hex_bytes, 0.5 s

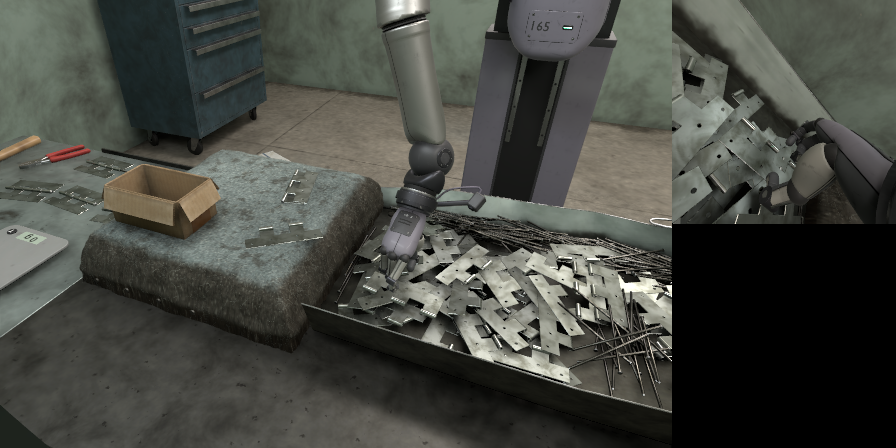R 105 473 552, 0 100 0, -54 0 -84, 27, tips 13 12 91, 13 67 92, 5 36 62, -8 34 55. Camera 518, 0 55 84, 100 0 0

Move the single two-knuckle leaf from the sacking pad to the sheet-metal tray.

4AB9285A7800810407BBD8078207FC8047D77FE800800800800800800
